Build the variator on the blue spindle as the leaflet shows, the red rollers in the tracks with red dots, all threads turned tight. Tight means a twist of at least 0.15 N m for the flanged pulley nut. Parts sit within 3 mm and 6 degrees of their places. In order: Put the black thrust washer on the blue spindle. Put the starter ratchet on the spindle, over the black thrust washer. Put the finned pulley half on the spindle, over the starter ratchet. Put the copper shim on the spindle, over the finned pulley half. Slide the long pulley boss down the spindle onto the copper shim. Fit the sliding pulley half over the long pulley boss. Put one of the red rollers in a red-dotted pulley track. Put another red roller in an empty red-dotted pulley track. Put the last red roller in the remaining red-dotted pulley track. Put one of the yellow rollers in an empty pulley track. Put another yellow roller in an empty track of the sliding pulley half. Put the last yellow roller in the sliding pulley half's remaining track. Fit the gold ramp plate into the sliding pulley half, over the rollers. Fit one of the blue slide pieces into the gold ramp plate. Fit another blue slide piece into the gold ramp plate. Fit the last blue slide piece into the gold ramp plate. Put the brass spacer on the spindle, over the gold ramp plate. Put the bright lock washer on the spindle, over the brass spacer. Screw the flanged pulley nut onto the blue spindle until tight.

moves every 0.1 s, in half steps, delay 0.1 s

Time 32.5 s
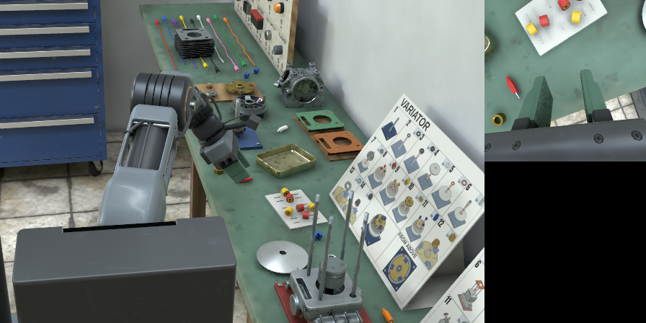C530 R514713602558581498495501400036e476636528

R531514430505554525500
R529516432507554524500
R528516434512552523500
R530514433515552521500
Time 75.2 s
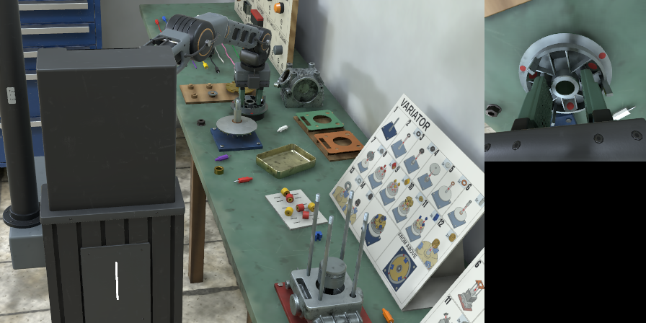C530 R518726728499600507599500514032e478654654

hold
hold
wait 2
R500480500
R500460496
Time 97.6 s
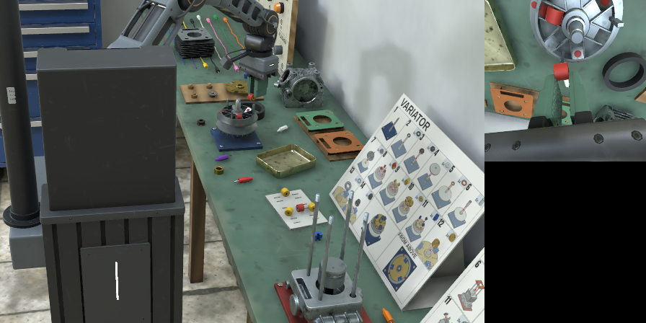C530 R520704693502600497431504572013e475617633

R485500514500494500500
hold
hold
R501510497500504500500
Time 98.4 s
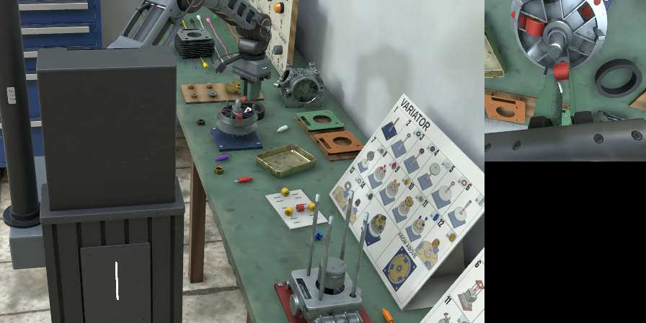C530 R517708694502600497433504574013e473619635

R502518499
R500516500
R499514498
R499512498
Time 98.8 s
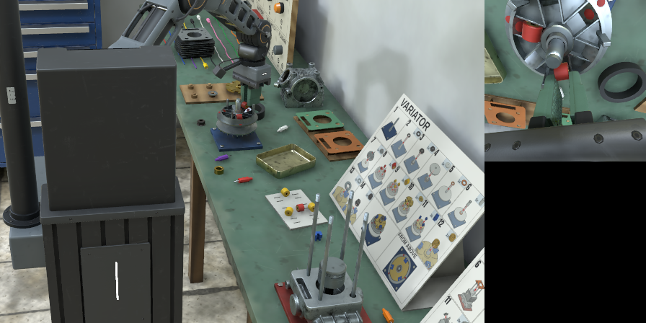C530 R517712694502600497434504575013e474620636

R500512500
R499510503500492500500
R498508504500486500500
R498504504
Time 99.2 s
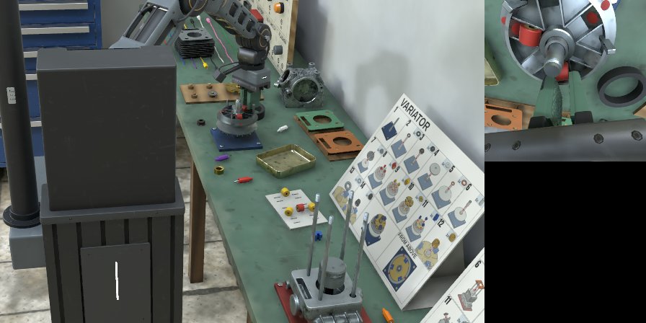C530 R517714694502600497432504573013e475621637

hold
hold
hold
R500500500500498500510
R500500500500498500503
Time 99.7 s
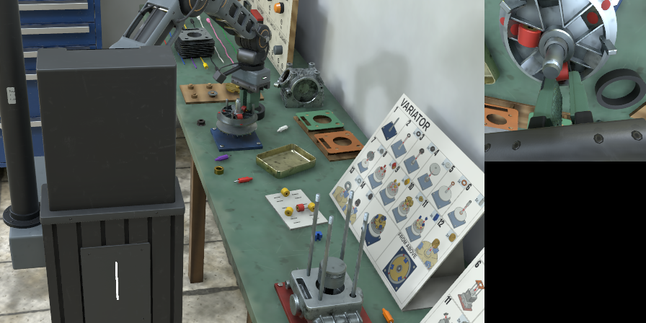C530 R517715695503600497429504570013e475622637

hold
hold
hold
hold
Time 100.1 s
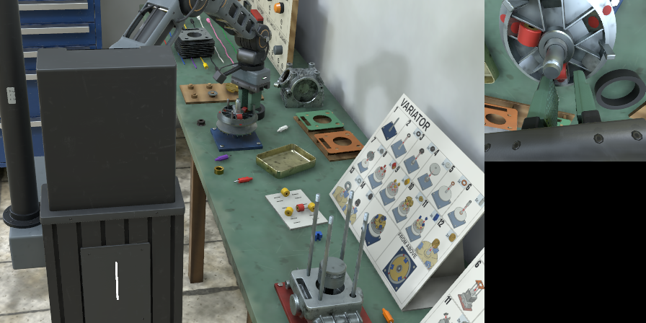C530 R517715695503600497428504570017e475622637

hold
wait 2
R500478500
R501456497
R510446489500494500500
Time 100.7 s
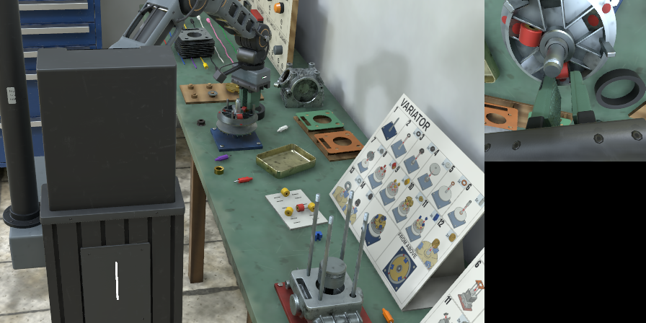C530 R517713695503600497428504570016e474621637

R524450478500484500505
R547470454501468502500
R563490430501456502500
R568498418501452502500
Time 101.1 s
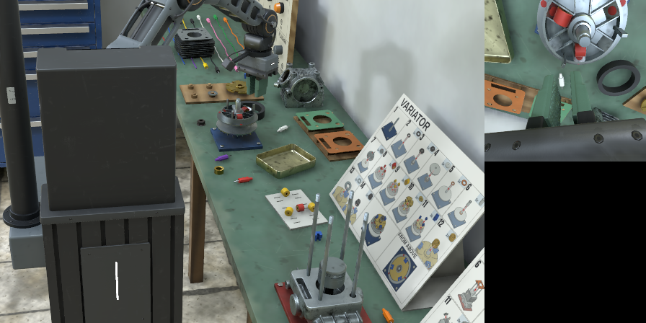C530 R523703689503600498420503559016e475616631

R559500411501452502500
R551500407501454502500
R546500401500458500500
R539500398500462500500
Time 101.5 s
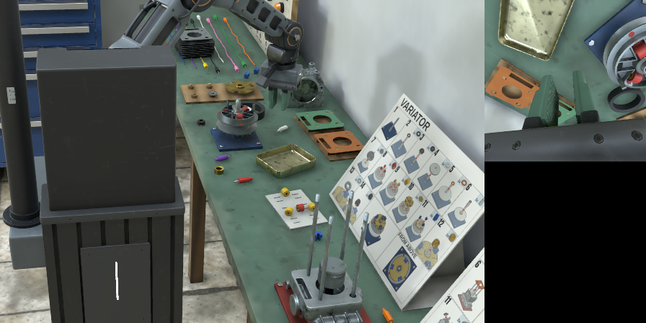C530 R536703670502600500404502527021e480613622

R532502397500462500500
R526508396498462501500
R522516396498462501500
R516524398500462500500
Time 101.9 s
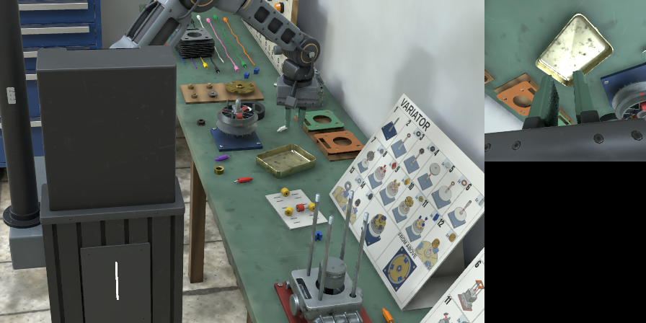C530 R544704647501600500400501498021e482609611

R509534397500464500500
R502544401498464501500
R496552407498464501500
R493554418498466501500
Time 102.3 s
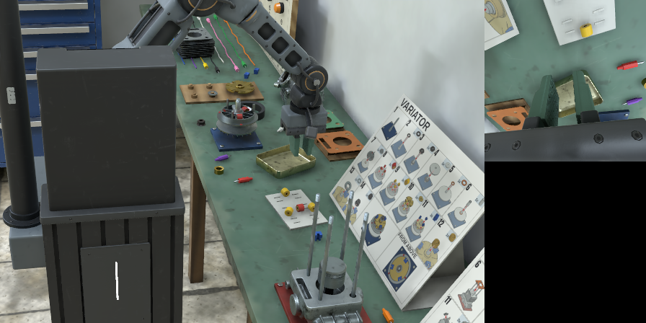C530 R547712624501600501405501470021e485609603

R490548429498472501500
R492536447500480500500
R495524464500486500500
R499514482
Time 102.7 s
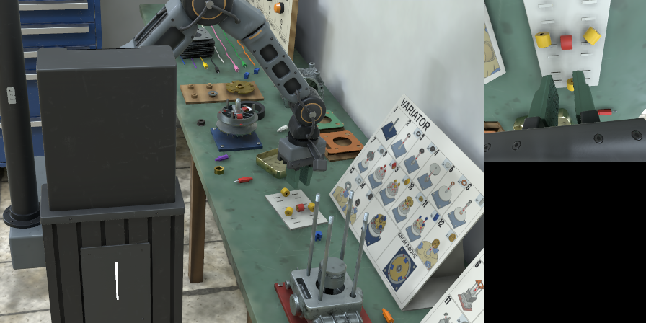C530 R546722608500600500413500450021e489611597

R500504496
hold
R500498500500500500500
hold
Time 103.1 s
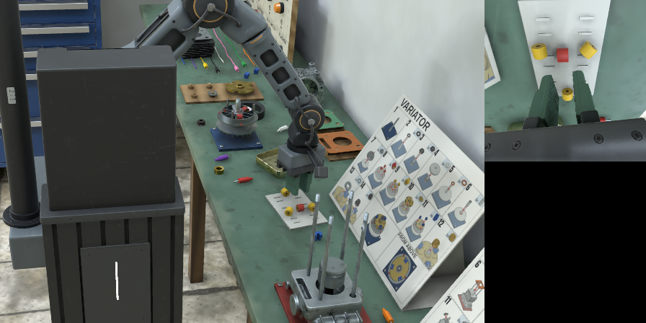C530 R545724606500600500415500447021e490611596

hold
R500514500
R500528500
R502532499
R502528499
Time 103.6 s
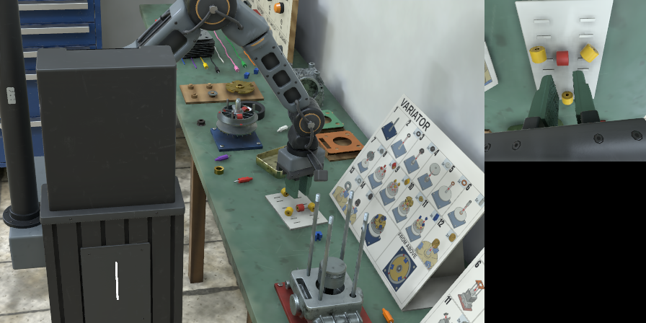C530 R545727606500600500415500447021e492613596

R499522498
R500518500
R498510501
R500504500
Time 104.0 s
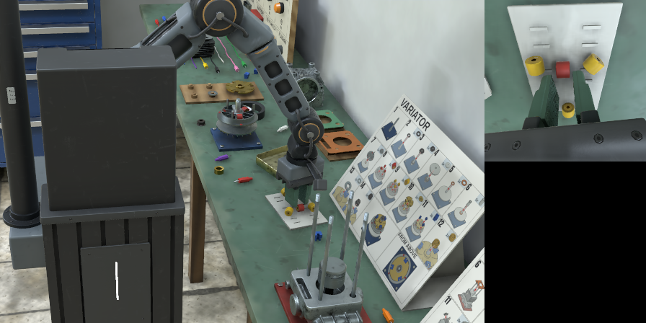C530 R546732606500600500415500447021e495616597

R500500500500498500500
R500500500500498500479
hold
hold
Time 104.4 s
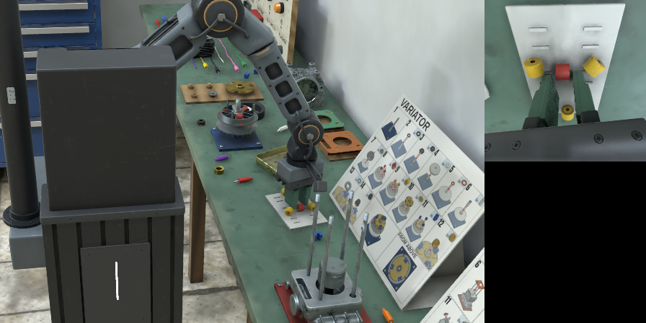C530 R546733606500600500415500447021e495616597

hold
hold
hold
hold
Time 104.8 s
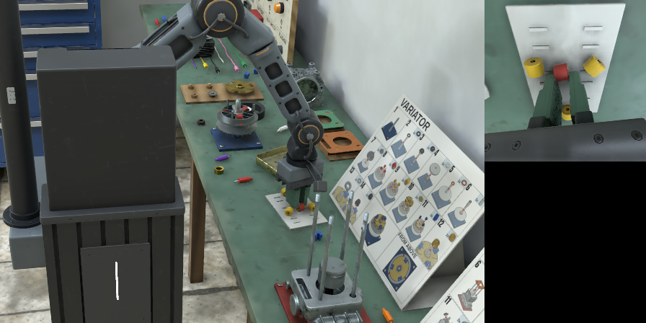C530 R546733606500600500415500447013e495616597

hold
R497480502
R488458507500498500500
R471442517500492500500
R457432530500486500500
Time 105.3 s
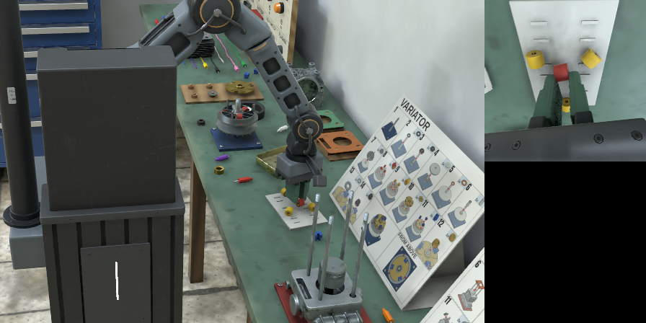C530 R544728606500600500416500446013e492613597

R446424539500482500500
R441424542500482500500
R437430551501480502500
R437438563501480502500
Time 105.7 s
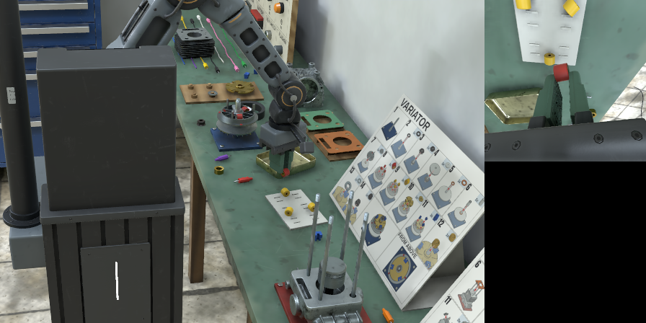C530 R533712614501600500423501436013e476602598

R437448575502480499500
R437462582502478499500
R440476587501478502500
R444488594501478502500
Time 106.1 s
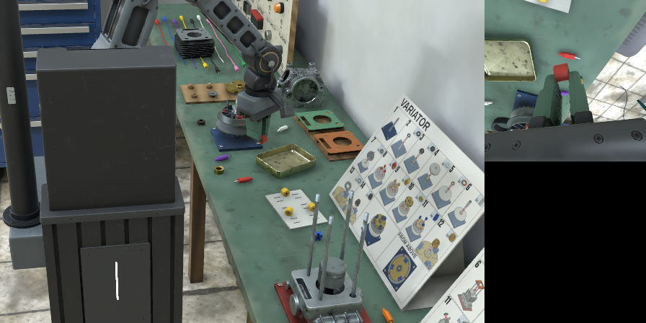C530 R521701627502600501432502426013e461596599

R449496598503480501500
R453502600503480501500
R457506604503478501500
R463510606503478501500
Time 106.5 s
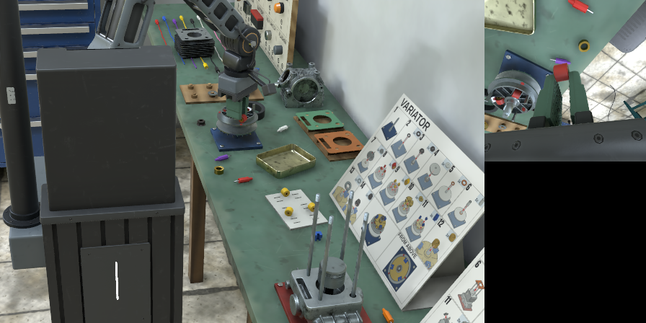C530 R507699650502600502447502415013e458597605

R470512606502476499500
R477514607502476499500
R484516602503478501500
R490516592503480501500
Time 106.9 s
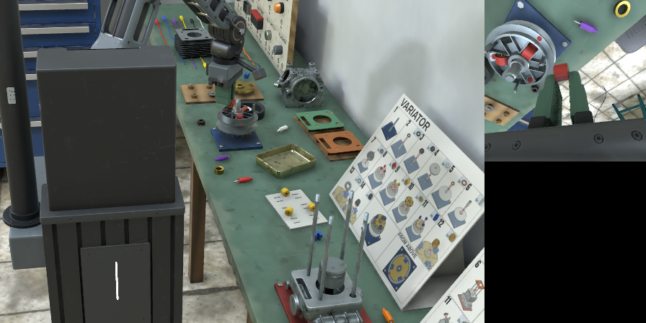C530 R500701673502600502463503407013e460601617

R495514570503484501500
R498510548502490499500
R498504524502494499500
hold
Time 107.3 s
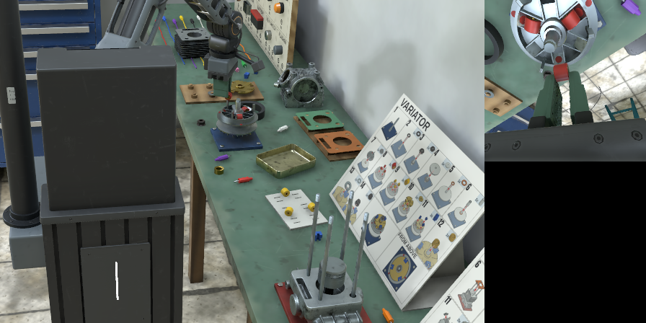C530 R498704689501600503474504404013e463607627

hold
hold
R503512501498504501500
R504522500498506501500
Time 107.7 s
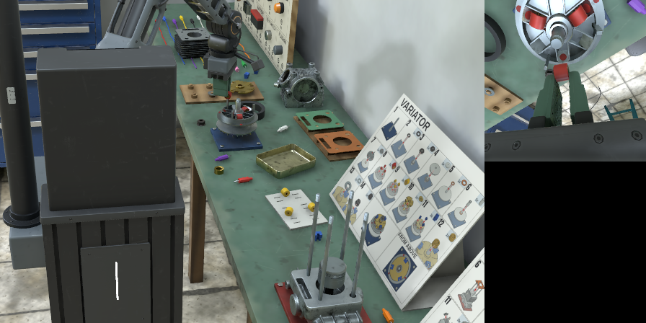C530 R498704690501600504475504403013e463607627

R505524501500506500500
R503520501502506499500
R501520502
R501520502
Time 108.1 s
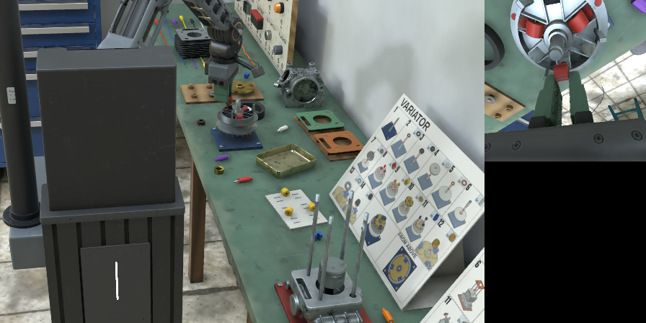C530 R499709690501600504471504404013e464609629

R500516500
R500514500
R500512500
R500512500
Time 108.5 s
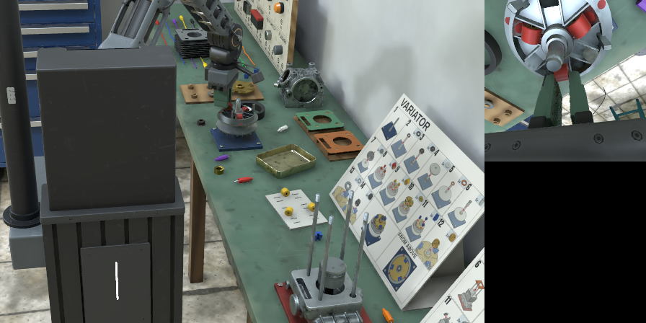C530 R499712690501600504470504405013e465611631

R498510497500492500500
R499506494500486500500
R500504496
R500500500500498500500
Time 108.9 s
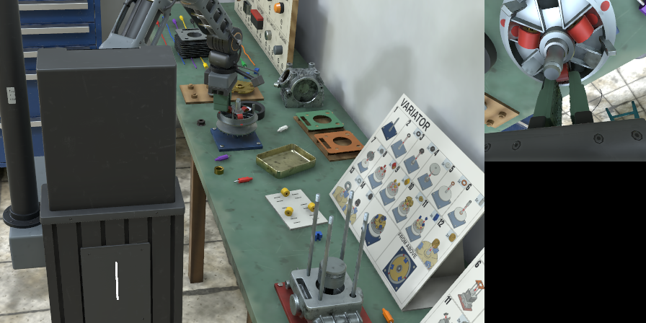C530 R499715689501600504476504403013e466612632

R500500500
hold
R500500500500500500510
R500500500500500500503
hold
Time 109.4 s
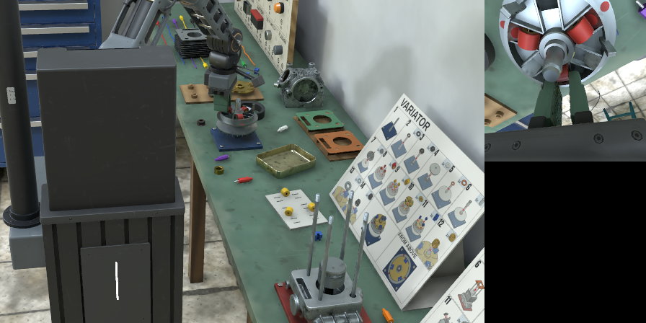C530 R499715689501600504477504403013e466612632

hold
hold
hold
hold
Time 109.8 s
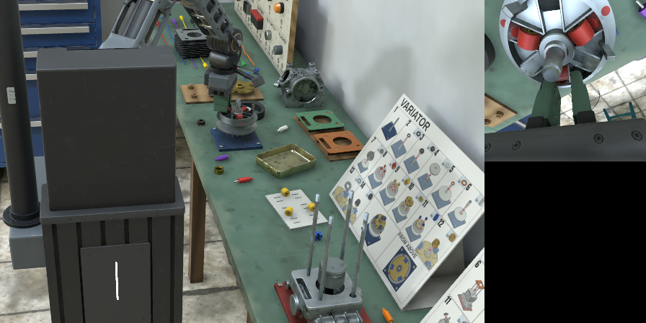C530 R499715689501600504477504403016e466612632

hold
R500480500
R499458498
R500446488
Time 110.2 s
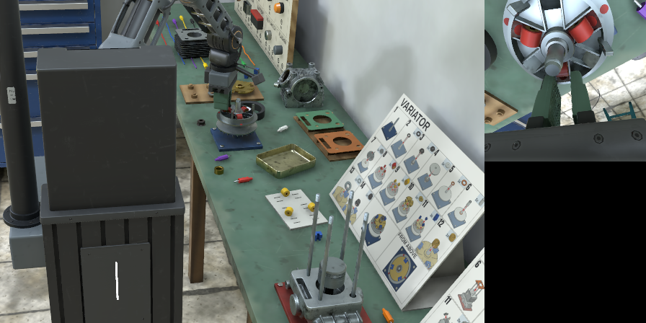C530 R499712689501600504477504403016e465611631

R500448472498500501514
R500468442
R501488411
R504498397498502501500
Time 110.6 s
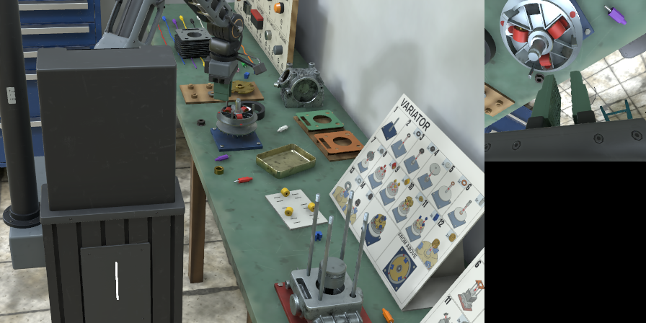C530 R499703682501600503477504403016e462605623

R509500397
R514500399
R520500397497502499500
R526500399
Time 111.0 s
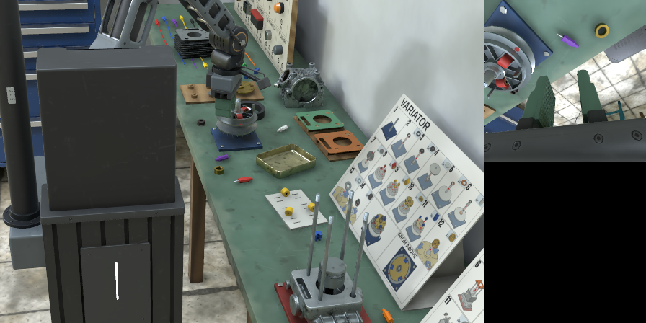C530 R501703657500600503476503403030e459598610

R530500401498502501500
R535500402
R539502405
R545510408497502499500
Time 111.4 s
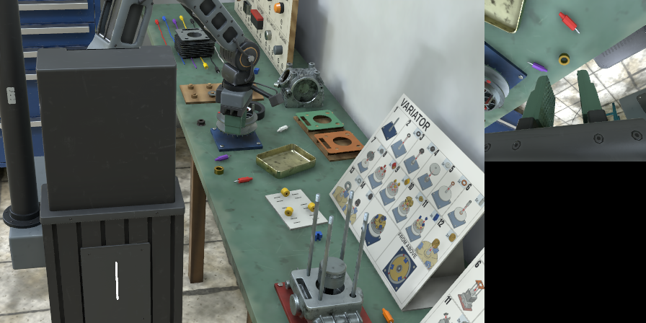C530 R509703635500600503474502403030e458596601

R549518410
R554526414
R557534420497502499500
R558544426
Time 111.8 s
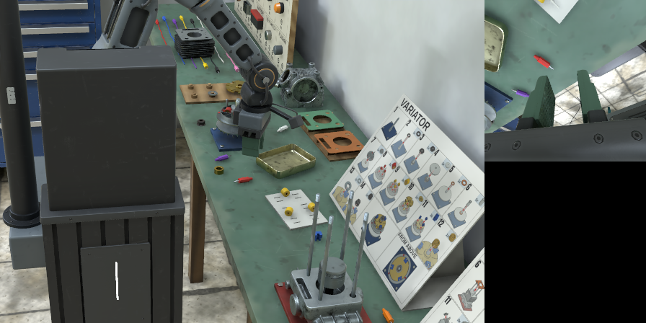C530 R520708616500600502473502404030e463597596

R561552434
R557554443498502501500
R551552453
R541542467
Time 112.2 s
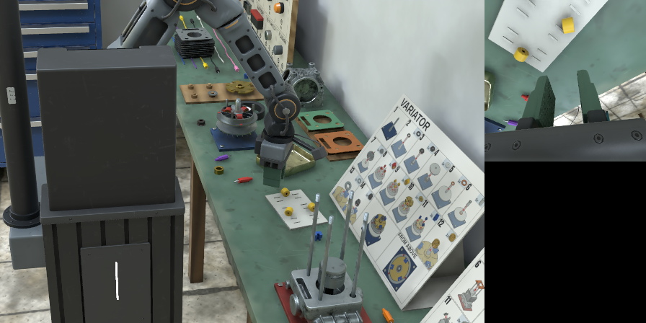C530 R532718602499600501472500404030e478603594

R529530478
R515516491
hold
R500500500499502498500
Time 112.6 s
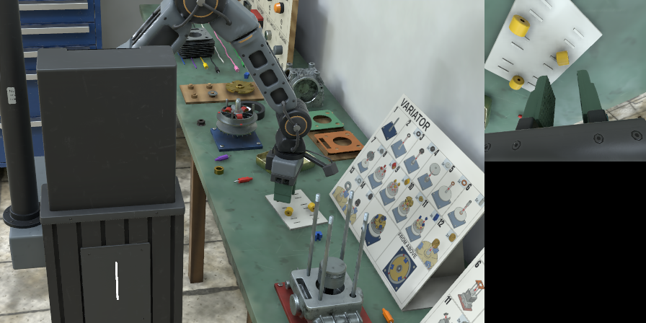C530 R538724598499600500472500404030e486608592

hold
hold
R501514502
R501528502
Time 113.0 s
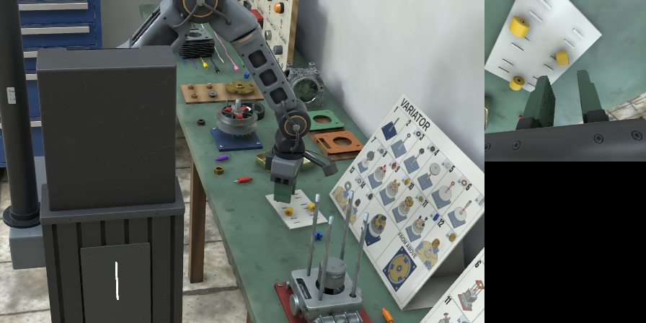C530 R538724598500600500471500404030e486608592

R500530500
R500528500
R500524500
R500518500
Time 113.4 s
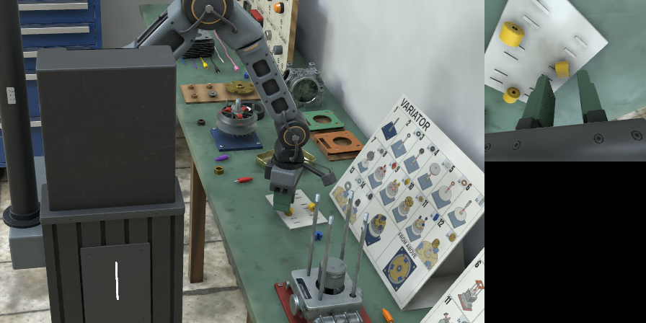C530 R538731598500600500471500404030e490611593

R500510500
hold
hold
R500500500500500500470
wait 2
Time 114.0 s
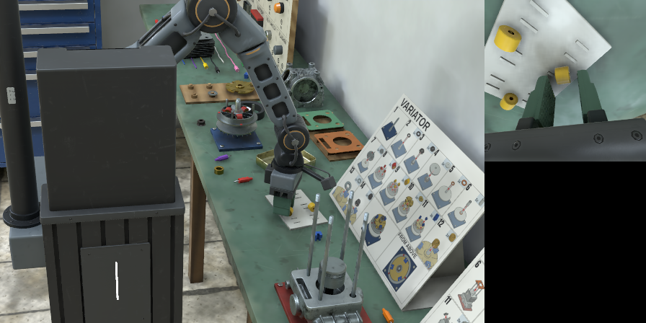C530 R538733598500600500471500404030e492613593

hold
hold
hold
hold
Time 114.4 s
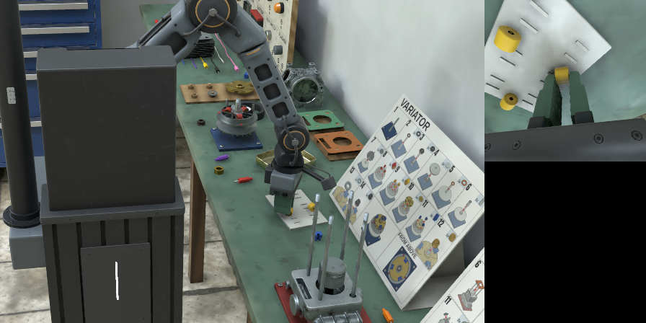C530 R538733598500600500471500404013e492613593

hold
R498480504500498500500
R494458513500494500500
R488444530500486500500
R482436548498478501500
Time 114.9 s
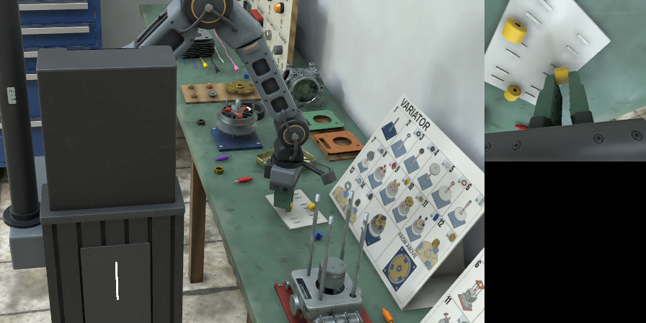C530 R537728599500600500473500404013e489610593

R474430562498474501500
R470430571500470500500
R466438580500468500500
R463450587499468503500
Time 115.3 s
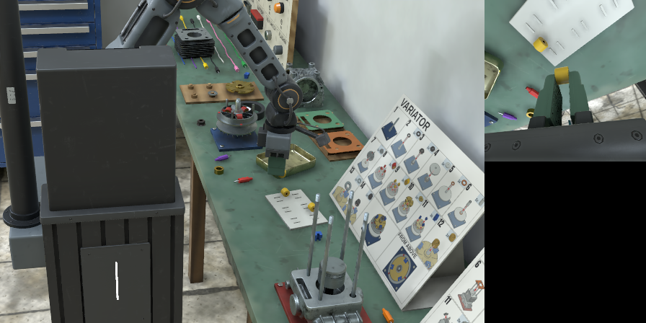C530 R532713612501600499492499400013e476602597

R462464592499468503500
R461476598500470500500
R460488601500470500500
R457496600500470500500
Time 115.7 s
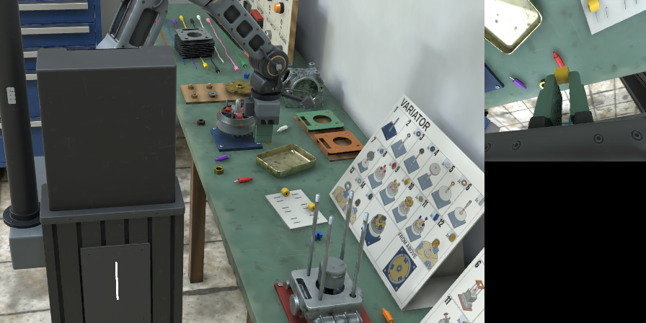C530 R523705632501600498517498401013e468599603

R458500602500468500500
R458502602501466502500
R460502601501464502500
R459502599500464500500
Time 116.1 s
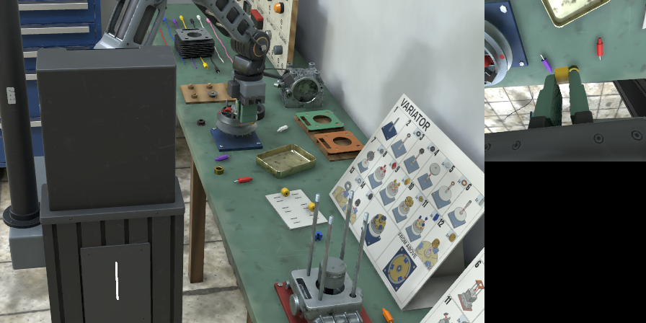C530 R513704655501600497540497408013e465601612

R462502592500464500500
R468502579500468500500
R477502560500476500500
R484502540500482500500
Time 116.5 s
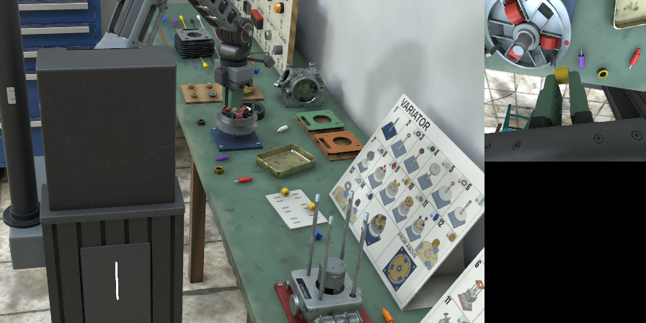C530 R505704674502600497563496422013e464604621

R492502521
hold
R500500500
hold
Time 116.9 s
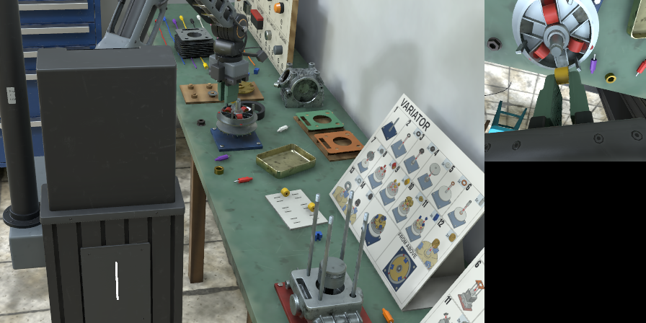C530 R502704680503600497569496427013e464606624

R500502500
R498512501500502500500
R497520502500504500500
R497522502500506500500
R497522502
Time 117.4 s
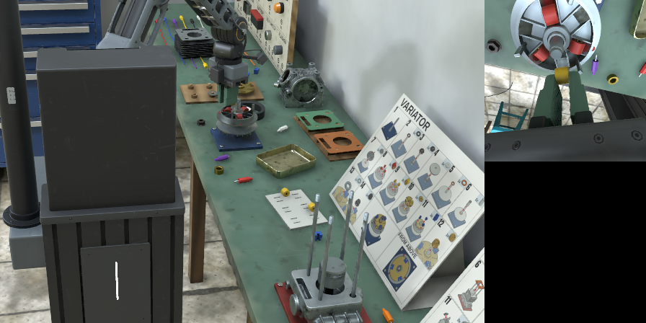C530 R502706680503600497567496426013e464607625

R498520501500502500500
R500518500
R502516499
R502514499
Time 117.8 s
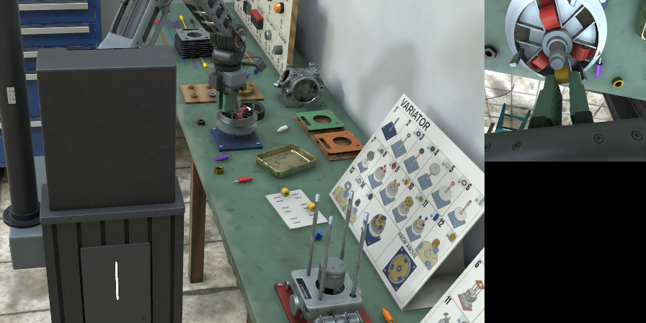C530 R502711680502600497566496425013e465608627

R500512500
R500510500
R502510499500496500500
R502508496500492500500
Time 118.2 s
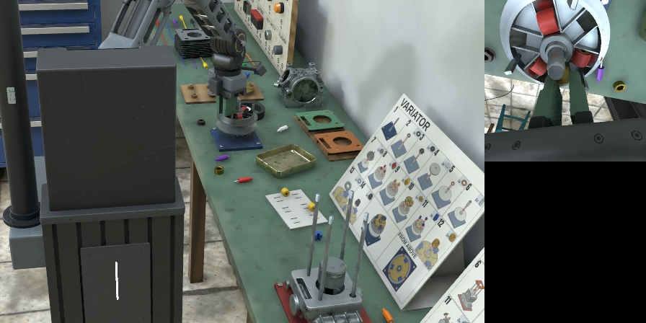C530 R502714680502600497566496425013e466609628

R501504497500494500500
hold
hold
R500500500500500500510
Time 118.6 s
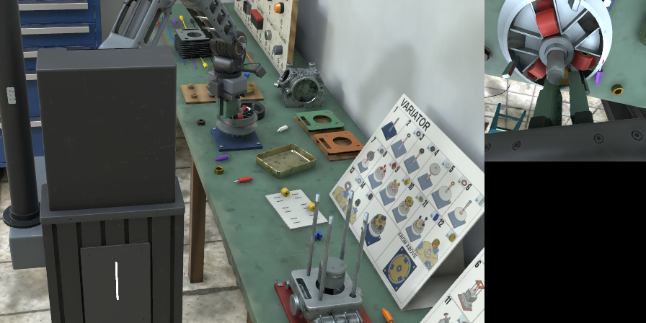C530 R502715680502600497569496428013e466610629

R500500500500500500503
hold
hold
hold
hold
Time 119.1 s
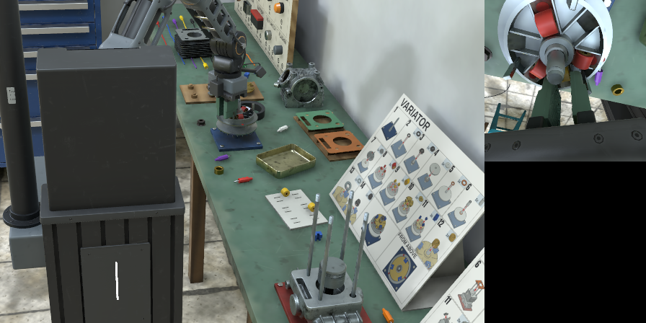C530 R502715680502600497569496428016e466610629

hold
R500478500
R502456499500502500500
R504444495500510500500
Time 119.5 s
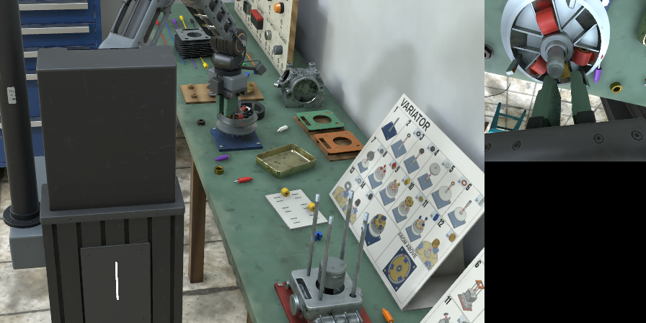C530 R502712680503600497569496428016e466609628

R508446490500522500514
R514462480500540500500
R519482473500554500500
R521490469500560500500
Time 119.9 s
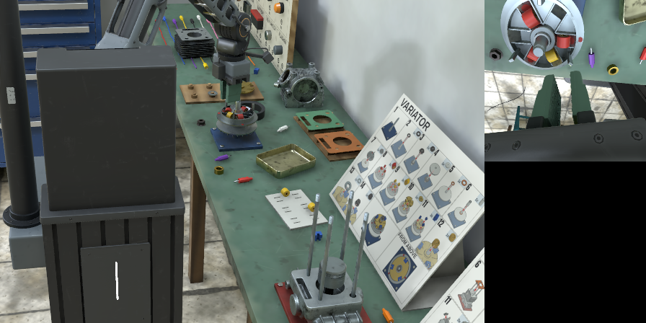C530 R504702676502600497550496414019e464605622

R521490469500562500500
R520490467500562500500
R522492466500562500500
R523492465500560500500
